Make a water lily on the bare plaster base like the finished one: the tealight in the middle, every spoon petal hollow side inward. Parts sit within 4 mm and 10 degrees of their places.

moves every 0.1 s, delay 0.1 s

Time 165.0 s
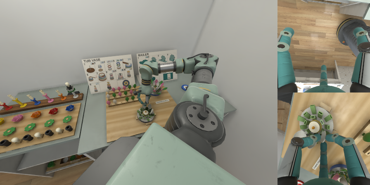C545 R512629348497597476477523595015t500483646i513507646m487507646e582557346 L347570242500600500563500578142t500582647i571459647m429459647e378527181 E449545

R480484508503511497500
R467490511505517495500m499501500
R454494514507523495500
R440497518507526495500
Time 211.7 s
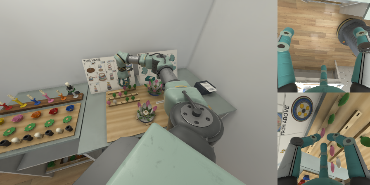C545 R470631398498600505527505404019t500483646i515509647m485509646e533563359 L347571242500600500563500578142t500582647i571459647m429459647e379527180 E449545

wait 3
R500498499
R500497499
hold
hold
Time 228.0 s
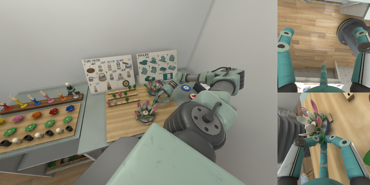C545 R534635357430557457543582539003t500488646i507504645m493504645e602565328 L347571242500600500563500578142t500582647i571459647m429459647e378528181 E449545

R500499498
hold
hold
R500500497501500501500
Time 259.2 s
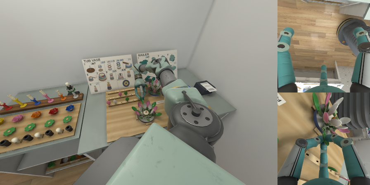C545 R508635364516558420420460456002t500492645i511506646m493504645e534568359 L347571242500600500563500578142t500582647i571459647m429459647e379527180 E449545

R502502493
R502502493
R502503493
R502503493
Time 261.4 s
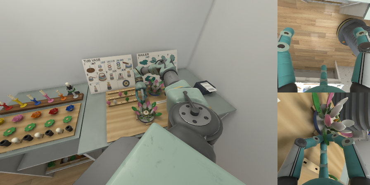C545 R509639359515559420421459455007t500490645i513507646m491505645e540569359 L347571242500600500563500578142t500582647i571459647m429459647e379527180 E449545

R495485514500499501500t500495501i501501500m495503501
R493482518500498502500t500496501
R492484516502492509500
R491487511504484517500
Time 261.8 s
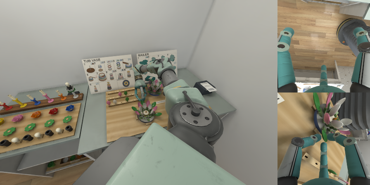C545 R508636363515559420422458454017t500484646i516509646m486508646e536568359 L347571242500600500563500578142t500582647i571459647m429459647e379527180 E449545

R489490507506473527500
R488491505507465533500
R484491505508457537500
R482491506508453537500
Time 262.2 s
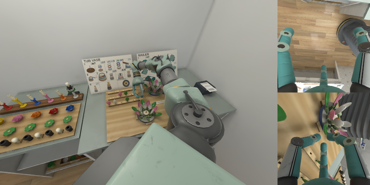C545 R505633367518567428447445436018t500483647i515509646m485508646e535564359 L347571242500600500563500578142t500582647i571459647m429459647e379527180 E449545

R478491507508449536500
R477492508507447534500
R474492508506444531500
R473492509505443528500
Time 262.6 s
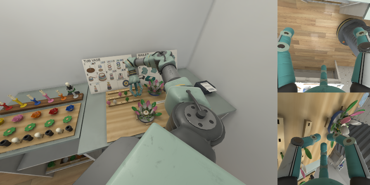C545 R498631370523580445512442419018t500483647i515509646m485508646e536559360 L347571242500600500563500578142t500582647i571459647m429459647e379527180 E449545

R473492509505441525500
R473493509504440522500
R473493508504438519500
R474494508503438515500
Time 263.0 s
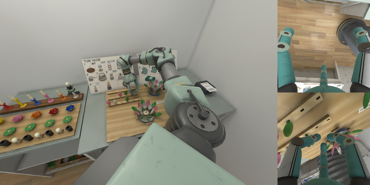C545 R490629374527590466573458445018t500483647i515509646m485508646e533554360 L347571242500600500563500578142t500582647i571459647m429459647e379527180 E449545

R476495507503437512500
R478496507503437508500
R481497506503438505500
R482498505502441502500
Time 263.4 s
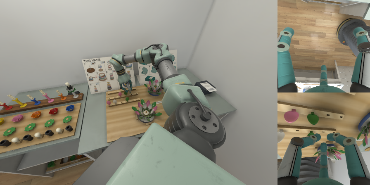C545 R482628377528595489596472506018t500483647i515509646m485508646e529550360 L348571242500600500563500578142t500582647i571459647m429459647e379527180 E449545

R486500504502449499500
R488501503502458498500
R491504502501472498500
R494507501501484498500
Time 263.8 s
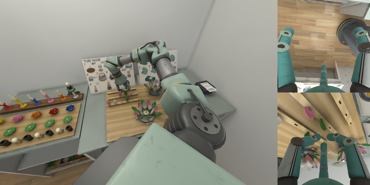C545 R476628380528595509576472559018t500483647i515509646m485508646e525547359 L348571242500600500563500578142t500582647i571459647m429459647e379527180 E449545

R497506501500493499500
hold
hold
hold
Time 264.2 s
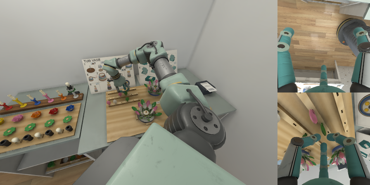C545 R475631381528595513566470569018t500483647i515509646m485508646e523548359 L348571242500600500563500578142t500582647i571459647m429459647e379527180 E449545

hold
hold
R500506499502500501500
R500513500503500501500
R500519500
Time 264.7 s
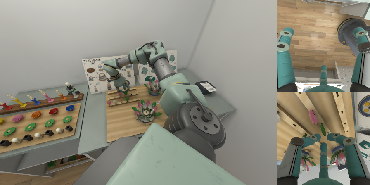C545 R474631381528595514566470569018t500483647i515509646m485508646e523548359 L348571242500600500563500578142t500582647i571459647m429459647e379527180 E449545

R500519500502500500500t500504500i497498500m503498500
R500516500t500505500i496498500m504498500
R500511500t500505500
R501506500t500505500i496498500m504498500
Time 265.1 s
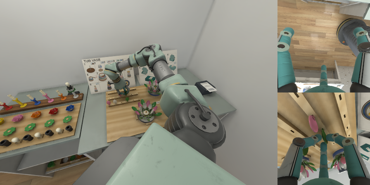C545 R474638381528595516566469568012t500487647i513507646m488507646e521551359 L347571242500600500563500578142t500582647i571459647m429459647e379527180 E449545

Rt500505500i496498500m504498500
Rt500505500i496498500m504498500
Rt500502499i497498499m502498499
Rt500506496i491494494m508495494
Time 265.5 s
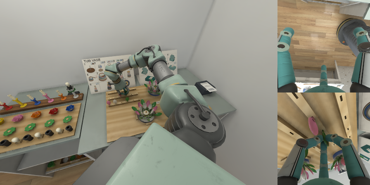C545 R474639381528595516566469568006t500491647i511507647m490506647e521553359 L348571242500600500563500578142t500582647i571459647m429459647e379527180 E449545

R501498499t500510493i485490490m514492490
R501492499t500512493i484490489m516493490
R501484497m514495492
R500471494
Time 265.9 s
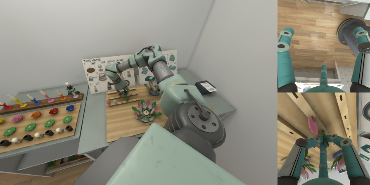C545 R474638381528595516566469568002t500492645i510506646m492503645e521552359 L348571242500600500563500578142t500582647i571459647m429459647e379527180 E449545

R499462489501503499500i485490489
R497459480505510497500m514496492
R496462469509518494500
R495470453514526490500
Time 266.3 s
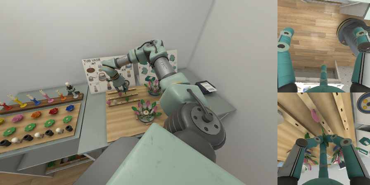C545 R474627377530594517570466563002t500492645i510506646m492503645e522546359 L348571242500600500563500578142t500582647i571459647m429459647e379527180 E449545

R497477439519531488500
R501487428522533487500i485489490m514497493
R507496421524533488500
R514505419526532489500
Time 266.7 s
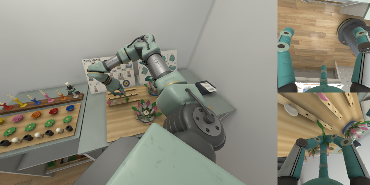C545 R473620359547585522580448530002t500492645i510506646m492503645e511541356 L348571242500600500563500578142t500582647i571459647m429459647e379527180 E449545

R520512420527531490500
R525517424528529490500
R529521429529528491500
R530523439529525491500
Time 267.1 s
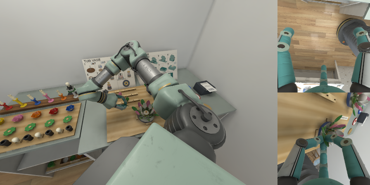C545 R480624334565571527576437486002t500492645i510506646m492503645e496546352 L348571242500600500563500578142t500582647i571459647m429459647e379527180 E449545

R530523450528522492500i485488490m514498493
R528521463524518494500
R526519474518513496500
R522516486511508498500
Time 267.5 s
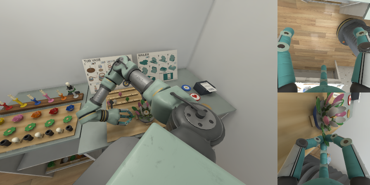C545 R490631318577557530563441450002t500493645i510506646m493504645e486561346 L348571242500600500563500578142t500582647i571459647m429459647e379527180 E449545

R518513496
hold
hold
R503501500500500500500
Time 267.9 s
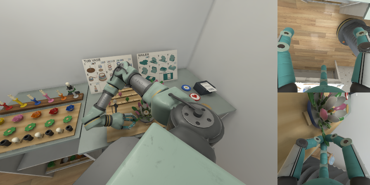C545 R494635316579554530560444443002t500493645i510506646m493504645e486568346 L348571242500600500563500578142t500582647i571459647m429459647e379527180 E449545

hold
Rt501509495i484488489m514499493
R501499500
hold
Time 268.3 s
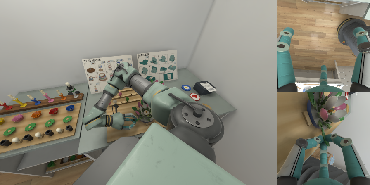C545 R495635316579554530560444443002t500492645i510506646m493504645e487568346 L348571242500600500563500578142t500582647i571459647m429459647e379527180 E449545

hold
R500499501
hold
hold
hold
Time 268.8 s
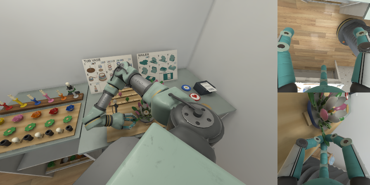C545 R495635316579554530560444443002t500492645i511506646m493504645e486568346 L348571242500600500563500578142t500582647i571459647m429459647e379527180 E449545

hold
R502499500501500501500t501509495i483488488m513499494
R503500501502500502500
R504501502503501502500
R505503503
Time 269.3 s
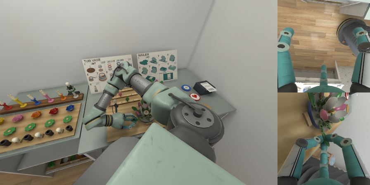C545 R495635317578554530560445442002t500492645i511506646m493504645e487568346 L348571242500600500563500578142t500582647i571459647m429459647e379527180 E449545

R505503504
R505503504501500501500
R505503504
R506503504
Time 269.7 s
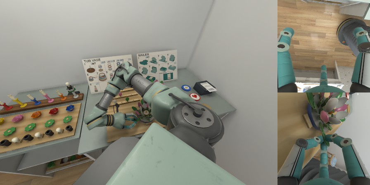C545 R496637318578554531561447441002t500492645i511506646m493504645e488568347 L348571242500600500563500578142t500582647i571459647m429459647e379527180 E449545

R506503504
R505503504
R505504503
R505504503t501509495m512500494
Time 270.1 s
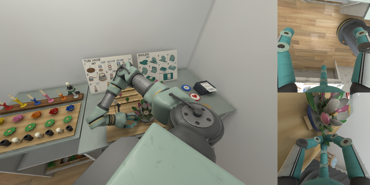C545 R497638319578555531561447441002t500492645i511506646m493504645e489569347 L348571242500600500563500578142t500582647i571459647m429459647e379527180 E449545

R504503503
R503501502t501509495
Rt501509495
Rt501509496m512500495
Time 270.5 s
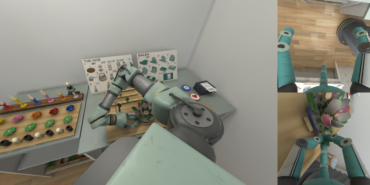C545 R498639320578555531561447441002t500492645i511506646m493504645e490569348 L348571242500600500563500578142t500582647i571459647m429459647e379527180 E449545

Rt501508495i482488487
Rt501508495
Rt501506496i486491491m508499496
Rt500502499i495497497m503500498
R501499499t500499500i501500500m499500500
Rt500498500i502501500m498502500
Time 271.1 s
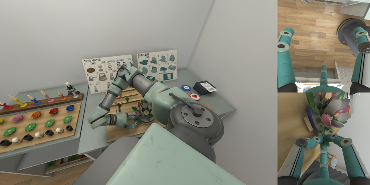C545 R498639320578555531561447441004t500492645i511506646m492504645e490569348 L348571242500600500563500578142t500582647i571459647m429459647e379527180 E449545

R500498499t500497500i503501500m497502500
R497495496t500496500i503502500m496503500
R494490493t500493501i504502500m495503501
R490486489i502501500
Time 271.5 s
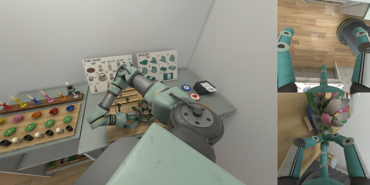C545 R497638319578555531561447441011t500488645i514508646m489506645e490569348 L348571242500600500563500578142t500582647i571459647m429459647e379527180 E449545

R487484489500500501500m497502501
R487483497499501505500
R488484509498502511500t500499500e515485510
R487484525496503519500
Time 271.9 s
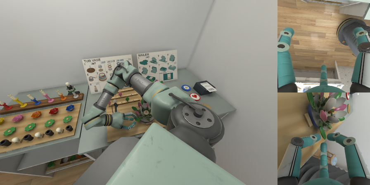C545 R493634317577557531562448441018t500483646i516509646m486508646e487567346 L348571242500600500563500578142t500582647i571459647m429459647e379527181 E449545

R486483539495505526500
R482480555494506531500
R479478567493507533500
R476476576492508534500
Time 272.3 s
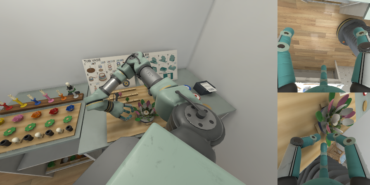C545 R487629329559577523571463440019t500483646i516509646m486509646e501559354 L348571242500600500563500578142t500582647i571459647m429459647e379527180 E449545

R475476581492508533500
R475477583491508533500
R476479583491509533500
R478481578490509533500
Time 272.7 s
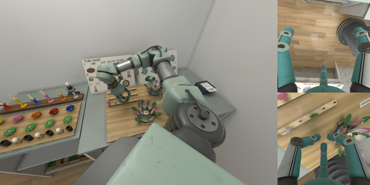C545 R477623354529595509575483436019t500483646i516509646m486509646e527553360 L347571242500600500563500578142t500582647i571459647m429459647e379527180 E449545

R480484571490509532500
R484489558491508528500
R487494546492507523500
R491500531494505516500
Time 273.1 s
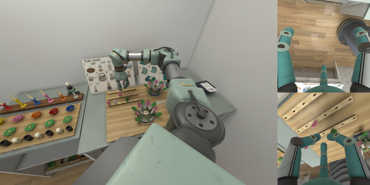C545 R470618376496600497571500430019t500483646i516509646m486509646e540555360 L347571242500600500563500578142t500582647i571459647m429459647e379527180 E449545

R494504520
R497504509499501504500
R498502503
hold
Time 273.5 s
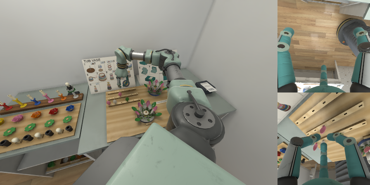C545 R467619383485599493568505427019t500483646i516509646m486509646e542558359 L347571242500600500563500578142t500582647i571459647m429459647e379527180 E449545

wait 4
R500498498
R500498497
hold
hold
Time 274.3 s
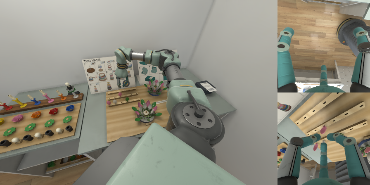C545 R467620383485599493568505427019t500483646i516509646m486509646e541559359 L347571242500600500563500578142t500582647i571459647m429459647e379527180 E449545

hold
hold
B502505496
B505513490
B510524481
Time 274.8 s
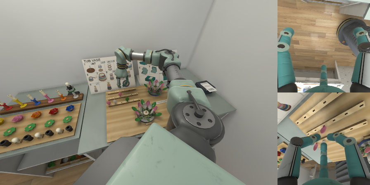C545 R467620383485599493568505427019t500483646i516509646m486509646e541558359 L347571242500600500563500578142t500582647i571459647m429459647e378527180 E449545

B514533474
B518542467
B522549461
B525556456
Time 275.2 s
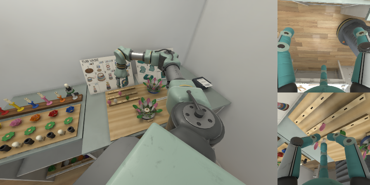C545 R466620382485599493568505427019t500483646i516509646m486509646e540558359 L346571242500600500563500578142t500582647i571459647m429459647e377528180 E449545

B527560452
B528563449
B530565448
B530566448
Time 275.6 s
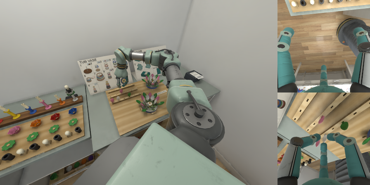C545 R467620383485599493568505427019t500483646i516509646m486509646e541559360 L347571242500600500563500578142t500582647i571459647m429459647e378527180 E449545

B529565448
B528562450
B526557454
B523552459
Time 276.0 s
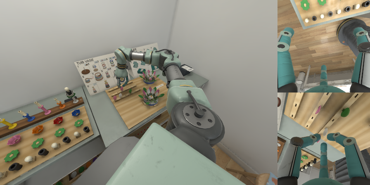C545 R467620383485599493568505427019t500483646i516509646m486509646e542559360 L347571242500600500563500578142t500582647i571459647m429459647e379527181 E449545

B519545464
B516537471
B512527478
B508518486
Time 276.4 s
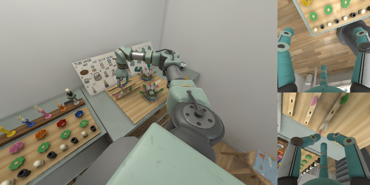C545 R468619383486599493568505427019t500483646i516509646m486509646e543559360 L348571242501600500563500578142t500582647i571459647m429459647e380527181 E449545

B503508493
hold
hold
hold
